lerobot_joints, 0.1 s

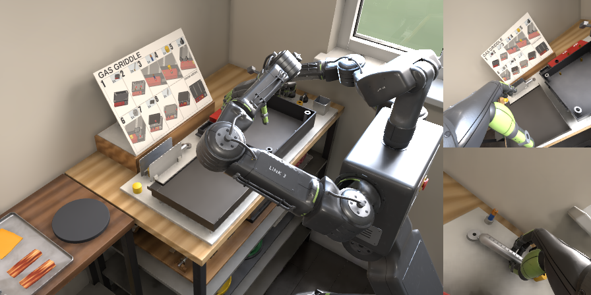R joints 88 44 -108 62 54 -91 115, 569 -502 913, -2 -18 -98, -2 -98 18, 17, tips 15 31 124, 24 63 125, 6 63 125, -9 40 59, -21 39 54. L joints 115 22 -79 109 82 -100 85, 427 17 1186, 0 0 -100, -100 0 0, 96, tips 15 12 123, 21 -106 124, 4 -106 125, -13 -107 122, -28 -104 102. Torso joints 429. Base. Camera -95 925 1929, 43 -64 -64, -82 -57 2
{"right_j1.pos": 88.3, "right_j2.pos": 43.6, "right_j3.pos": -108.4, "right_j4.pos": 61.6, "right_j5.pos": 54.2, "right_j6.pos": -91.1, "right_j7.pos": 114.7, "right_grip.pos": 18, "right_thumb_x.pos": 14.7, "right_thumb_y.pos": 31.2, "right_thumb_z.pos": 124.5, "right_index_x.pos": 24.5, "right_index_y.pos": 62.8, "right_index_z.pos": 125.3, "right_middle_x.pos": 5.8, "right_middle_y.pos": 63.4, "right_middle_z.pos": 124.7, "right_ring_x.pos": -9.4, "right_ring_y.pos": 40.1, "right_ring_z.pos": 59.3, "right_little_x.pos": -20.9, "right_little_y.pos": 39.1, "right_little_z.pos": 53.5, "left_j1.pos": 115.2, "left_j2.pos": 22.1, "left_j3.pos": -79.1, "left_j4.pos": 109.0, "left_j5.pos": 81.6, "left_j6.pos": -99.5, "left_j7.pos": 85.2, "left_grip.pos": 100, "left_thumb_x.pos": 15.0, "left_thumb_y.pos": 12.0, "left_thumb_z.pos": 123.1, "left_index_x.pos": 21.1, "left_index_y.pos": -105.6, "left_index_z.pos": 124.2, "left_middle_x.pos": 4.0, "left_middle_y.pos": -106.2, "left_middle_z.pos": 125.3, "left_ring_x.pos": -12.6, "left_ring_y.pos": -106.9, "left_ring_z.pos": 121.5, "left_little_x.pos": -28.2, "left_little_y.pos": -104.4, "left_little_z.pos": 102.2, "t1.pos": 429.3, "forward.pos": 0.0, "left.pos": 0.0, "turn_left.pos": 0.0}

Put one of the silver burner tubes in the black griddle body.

{"right_j1.pos": 89.6, "right_j2.pos": 44.1, "right_j3.pos": -107.9, "right_j4.pos": 62.5, "right_j5.pos": 54.1, "right_j6.pos": -92.4, "right_j7.pos": 113.9, "right_grip.pos": 2, "right_thumb_x.pos": 16.6, "right_thumb_y.pos": 46.7, "right_thumb_z.pos": 119.6, "right_index_x.pos": 23.1, "right_index_y.pos": 54.8, "right_index_z.pos": 122.8, "right_middle_x.pos": 5.5, "right_middle_y.pos": 57.7, "right_middle_z.pos": 122.3, "right_ring_x.pos": -9.5, "right_ring_y.pos": 40.6, "right_ring_z.pos": 58.0, "right_little_x.pos": -20.5, "right_little_y.pos": 39.5, "right_little_z.pos": 52.8, "left_j1.pos": 115.2, "left_j2.pos": 22.1, "left_j3.pos": -79.1, "left_j4.pos": 109.0, "left_j5.pos": 81.7, "left_j6.pos": -99.5, "left_j7.pos": 85.3, "left_grip.pos": 100, "left_thumb_x.pos": 15.0, "left_thumb_y.pos": 12.0, "left_thumb_z.pos": 123.1, "left_index_x.pos": 21.1, "left_index_y.pos": -105.6, "left_index_z.pos": 124.2, "left_middle_x.pos": 4.0, "left_middle_y.pos": -106.2, "left_middle_z.pos": 125.3, "left_ring_x.pos": -12.6, "left_ring_y.pos": -106.9, "left_ring_z.pos": 121.5, "left_little_x.pos": -28.2, "left_little_y.pos": -104.4, "left_little_z.pos": 102.2, "t1.pos": 429.4, "forward.pos": 0.0, "left.pos": 0.0, "turn_left.pos": 0.0}
